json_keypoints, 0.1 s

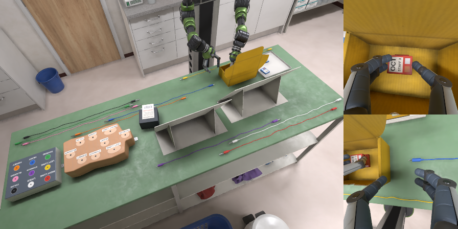R 460 -203 114, 37 17 -91, 6 -98 -16, 60, tips 0 -39 146, 12 38 146, -12 38 147. L 521 -24 58, 50 9 -86, 1 -99 -10, 47, tips 0 33 146, 12 -27 146, -12 -36 147. Base. Camera 1401 -783 1078, -57 14 -81, 36 93 -9
{"right": {"points": [415.6, -223.8, 223.4, 457.5, -163.7, 120.4, 462.3, -242.0, 107.3], "thumb": [0.0, -38.9, 145.7], "index": [11.5, 37.7, 146.4], "middle": [-11.5, 37.8, 146.8]}, "left": {"points": [460.6, -34.7, 161.6, 520.8, -56.9, 54.8, 520.2, 9.8, 61.7], "thumb": [0.0, 33.0, 145.6], "index": [11.5, -26.9, 145.8], "middle": [-11.5, -35.5, 147.0]}, "base": [0.0, 0.0, 0.000]}

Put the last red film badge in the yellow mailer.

{"right": {"points": [415.6, -223.6, 223.5, 457.4, -163.3, 120.5, 462.2, -242.2, 107.4], "thumb": [0.0, -39.2, 145.7], "index": [11.5, 38.1, 146.5], "middle": [-11.5, 38.5, 146.8]}, "left": {"points": [461.2, -35.2, 161.2, 521.4, -55.8, 54.5, 520.9, 7.9, 61.1], "thumb": [0.0, 32.0, 145.1], "index": [11.5, -25.9, 145.8], "middle": [-11.5, -35.0, 147.0]}, "base": [0.0, 0.1, 0.000]}
